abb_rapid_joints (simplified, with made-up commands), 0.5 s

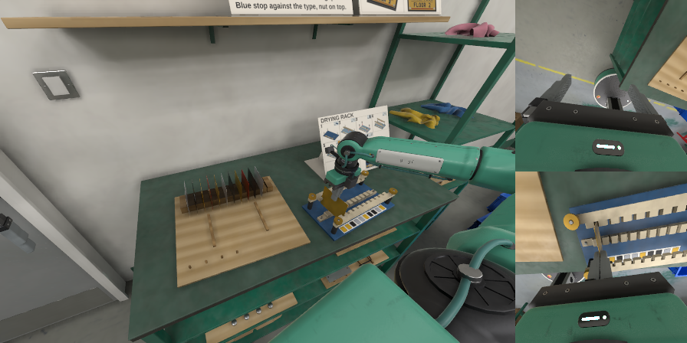R joints 69 95 -79 115 -93 80 23, 405 -547 115, -1 0 -100, -5 -100 0, 0. L joints 98 55 -86 107 97 -98 53, 553 287 264, 0 0 -100, 0 -100 0, 110. Torso joints 621. Base. Head -32 38. Camera 127 -47 625, 67 -41 -62, -53 -85 0
T_ROB_R: MoveAbsJ [68.9,95.5,-79.4,114.8,-92.6,79.9,22.6], v10, fine, tool0;
T_ROB_R: g_MoveTo 0.0;
T_ROB_L: MoveAbsJ [98.1,55.2,-86.4,107.1,97.5,-98.3,52.7], v10, fine, tool0;
T_ROB_L: g_MoveTo 110.0;
Set_torso [621.5];
Set_base [0.0,0.0,0.0];
Set_head [-31.8,38.2];

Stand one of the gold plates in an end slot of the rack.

T_ROB_R: MoveAbsJ [67.9,95.0,-80.2,114.5,-93.5,78.2,22.8], v30, fine, tool0;
T_ROB_R: g_MoveTo 0.3;
T_ROB_L: MoveAbsJ [98.1,55.1,-86.4,107.1,97.4,-98.3,52.7], v10, fine, tool0;
